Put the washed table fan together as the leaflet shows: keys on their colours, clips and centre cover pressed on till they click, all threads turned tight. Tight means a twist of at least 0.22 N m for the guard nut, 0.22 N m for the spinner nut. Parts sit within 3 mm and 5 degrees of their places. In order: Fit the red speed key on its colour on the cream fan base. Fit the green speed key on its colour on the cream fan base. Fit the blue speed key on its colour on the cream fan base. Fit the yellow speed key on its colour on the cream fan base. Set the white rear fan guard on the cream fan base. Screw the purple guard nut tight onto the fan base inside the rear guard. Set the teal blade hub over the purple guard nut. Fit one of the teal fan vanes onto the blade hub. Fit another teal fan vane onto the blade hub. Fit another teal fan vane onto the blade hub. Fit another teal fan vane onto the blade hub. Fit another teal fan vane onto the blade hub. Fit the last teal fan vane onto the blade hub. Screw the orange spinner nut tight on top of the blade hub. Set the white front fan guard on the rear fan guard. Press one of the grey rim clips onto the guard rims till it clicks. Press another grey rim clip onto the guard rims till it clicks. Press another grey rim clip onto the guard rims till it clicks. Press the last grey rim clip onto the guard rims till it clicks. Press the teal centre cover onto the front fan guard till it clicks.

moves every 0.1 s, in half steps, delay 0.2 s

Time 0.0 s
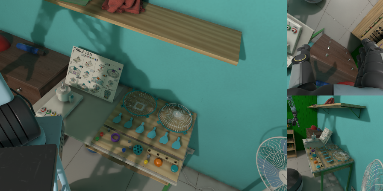C546 R295721460500600500401500485152t500408676i530590678m500590678r470590678e345561410

hold
Ri500503499r500503499
Ri500513494r500513494
Ri500520490r500520490
Ri500528483r500528483
Ri500522485r500522485
Ri500512491r500512491
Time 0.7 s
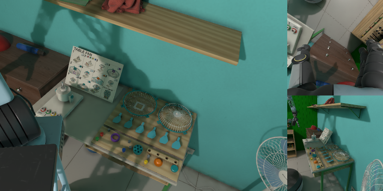C546 R295721460500600500401500485152t500408676i530610668m500590678r470610668e345561410

Ri500506495r500506495
Ri500503497r500503497
hold
R514500497t500504500i500502498m500497500r500502498
R537498494500502500500t500507500m500493500
R563496489500504500500t500510500m500490500
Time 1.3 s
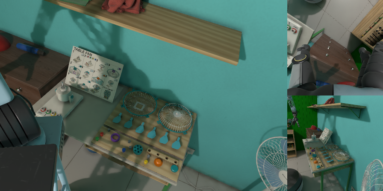C546 R295721460500600500401500485152t500407676i530621660m500590678r470621660e346561410

R583496486500506500500t500510500m500490500
R596496485500506500500t500510499m500490499
R606496483499506501500t500508499m500490499
R609494483499506501500t500507499m500489499
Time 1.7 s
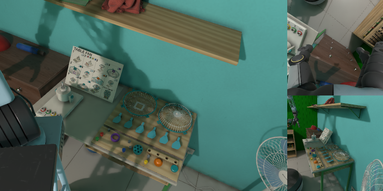C546 R311721457500600500401500488132t500420676i530622660m500576678r470622660e353555411

R613496481500506500500t500506500m500489500
R610496481500508500500t500507500m500489500
R609496480500508500500t500507500m500489500
R610496481500508500500t500508500m500489500
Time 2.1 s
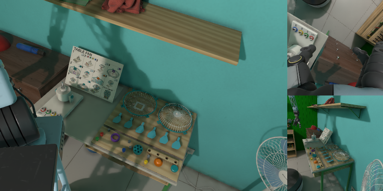C546 R330720454499600500400499492114t500427676i530622660m500565678r470622660e365547413

R610496481499508499500t500509500m500489500
R609496480499510499500t500509500m500488501
R607496482500510500500t500509500m500488500
R610498481499508501500t500509500m500488500
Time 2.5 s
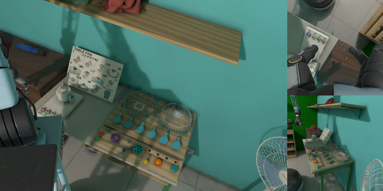C546 R355719450499600500400499499089t500437676i530622660m500550678r470622660e378542415

R611496483499508501500t500509500m500488500
R611496483500510500500t500509500m500488500
R610496481500510500500t500509500m500489500
R609496480500510500500t500510500m500495500
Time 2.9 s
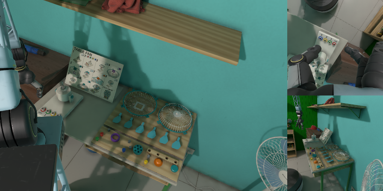C546 R374719447498600500400498504068t500445676i530622660m500537678r470622660e393538417

R610496481500510500500t500512500m500496500
R610496481500510500500t500512500
R610498481499508499500t500512500m500498500
R610496481500508500500t500512500
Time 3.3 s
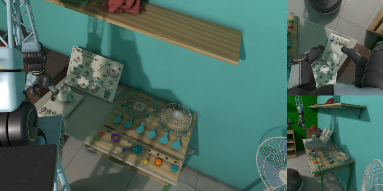C546 R399718442497600501401497512047t500459676i530622660m500529678r470622660e410536418

R610496481500510500500t500510497i500501499m500483495r500501499
R610496481500510500500t500501500i500503497m500499500r500503497
R610496481500510500500t500501500m500503501
R610498481500508500500t500501501i500505496r500505496
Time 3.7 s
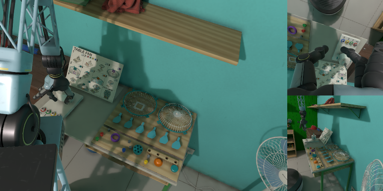C546 R422717439497600501402497518026t500470675i530621660m500519676r470621660e428535416

R610496481500508500500m500504501
R607496482500508500500i500503497r500503497
R604496482500508500500e576498471
R596498482500508500500e566500472
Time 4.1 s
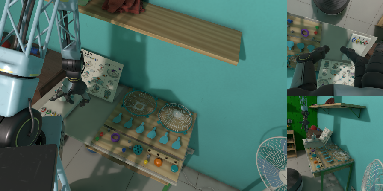C546 R441717435496600501403496523034t500470676i530625657m500527678r470625657e448534411

R585498485500506500500e560502472
R573498488500506500500e552502472
R563498489499506499500e544502475
R551498491499506499500e534502480
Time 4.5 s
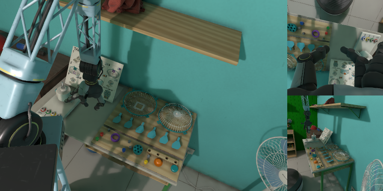C546 R459716432495600501404495527033t500471676i530625657m500527678r470625657e461534405

R540498494500504500500e527500484
R524498495e515500490
R510500498e506500497
Re499500501
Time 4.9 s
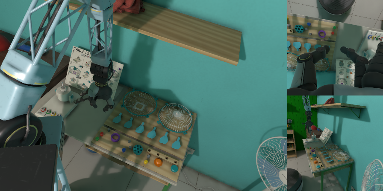C546 R469716430495600501405495531033t500471676i530625657m500527678r470625657e467535401

hold
hold
hold
R500506500
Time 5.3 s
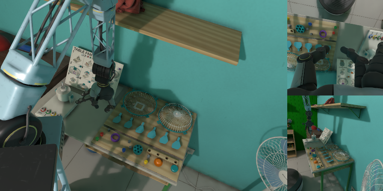C546 R470716430495600501405495531033t500471676i530625657m500527678r470625657e467535401

R500516500e500516500
R500526500e499528499
R500536500e497538497
R500544500e500544503
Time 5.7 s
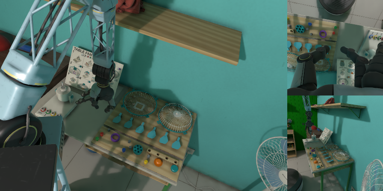C546 R470718430495600501405495531033t500471676i530625657m500527678r470625657e467538401

R500556500500502500500e503554508
R500554500e502552507
R500548500e500548503
R500542500e499544499
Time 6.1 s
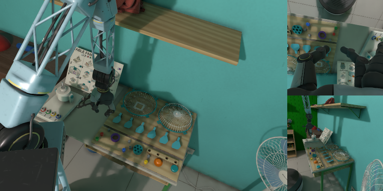C546 R470728430495600501405495531033t500471676i530625657m500527678r470625657e468548402

R500544500e500544497
R500546500e500546497
R500546500e500546500
R500546500e501546501
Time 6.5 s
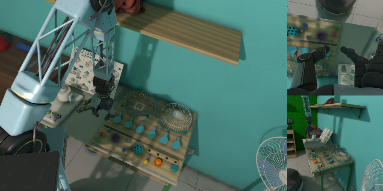C546 R470737430495600501405495531033t500471676i530625657m500527678r470625657e468557402

R500544500e500544500
R500544500e499544499
R500544500e499544499
R499544499e500546500
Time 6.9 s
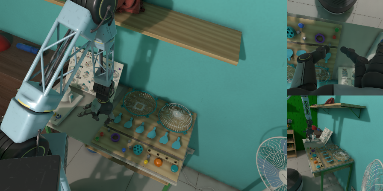C546 R470746430495600501405495531033t500471676i530625657m500527678r470625657e467566402

R500544500e500544500
R500544500e500544500
R500544500e500544500
R500544500e500544500
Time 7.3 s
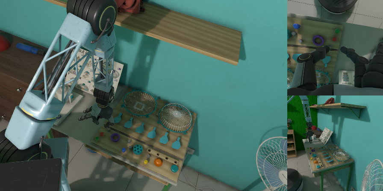C546 R470756430495600501405495531033t500471676i530625657m500527678r470625657e468575402

R500544500e500544500
R500542500e499544499
R500540500e499542496
R500534500e497536492
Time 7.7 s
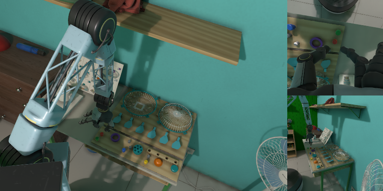C546 R470766430495600501405495531033t500471676i530625657m500527678r470625657e467584402

R500524500e498528490
R500512500e498514493
Re499504499
hold
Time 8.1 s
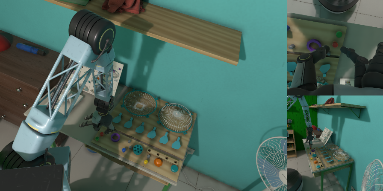C546 R470771430496600501405495531033t500471676i530625657m500527678r470625657e467590401

hold
R497504500
R497514503500498500500
R496526504
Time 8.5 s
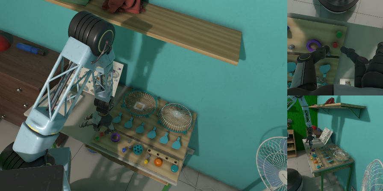C546 R470771430495600501405495531033t500471676i530625657m500527678r470625657e467590401

R497534506
R499536501
R500530500
R500522497t500502500m500498500
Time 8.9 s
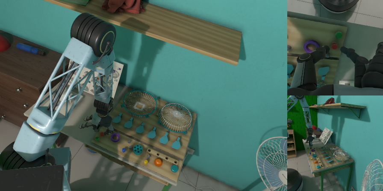C546 R469776431495600501405495531033t500471676i530625657m500527678r470625657e468595406

R500512500t500505500m500495500
R500508500
Rt500505500m500495500
R500504500t500505500m500495500
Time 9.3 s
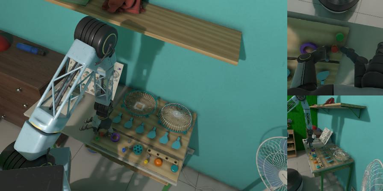C546 R470780431495600501405495531028t500473676i530625657m500524678r470625657e469597409

Rt500505500m500495500
Rt500502500i500499501m500496499r500499501
Rt500508497i500495504m500487495r500495504
Rt500515494i500493506m500476489r500493506
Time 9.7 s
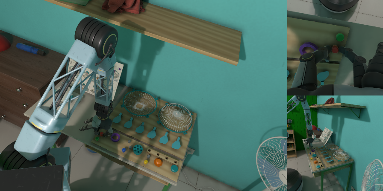C546 R470781431495600501405495531019t500478676i530625657m500520678r470625657e469598409

Rt500518492i500493506m500473487r500493506
R496490501500498500500i500492506r500492506
R490470502t500518493i500492506m500473488r500492506
R470458510500490500500i500492506r500492506
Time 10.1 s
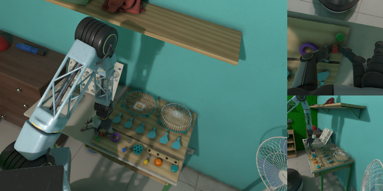C546 R469780431495600501405495530015t500479675i530617663m500518677r470617663e469597409

R444460521500480500500i500492505r500492505
R413470535499470499500i500492505r500492505
R390478544499464499500i500492505r500492505
R373484550500458500500i500492505r500492505
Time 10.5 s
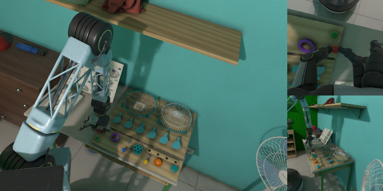C546 R459773435496600501402496518015t500479675i530607670m500518677r470607670e460591407

R368488553500452500500
R365488553500450500500
R364488551500448500500
R364486551501446501500
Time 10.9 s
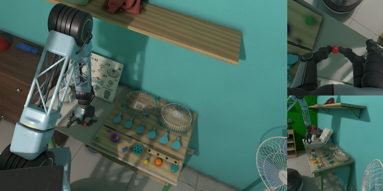C546 R433770445497600499401496486015t500479675i530599675m500518677r470599675e441590413

R365486553500444503500
R368488553499444501500
R372488551500444500500
R379488547501446501500
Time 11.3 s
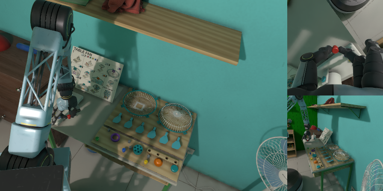C546 R406767456497600497414496450015t500479675i530599675m500518677r470599675e428591417

R389490543501448501500
R403492537501452501500
R414494534500456500500
R427496529500462500500
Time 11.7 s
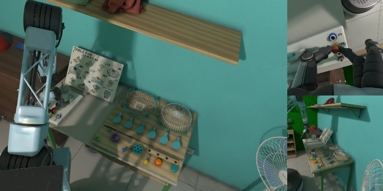C546 R386765464498600496435496424015t500479675i530599675m500518677r470599675e420595422

R440502525501468501500
R455508518501476501500
R470514510
R485514504500496500500
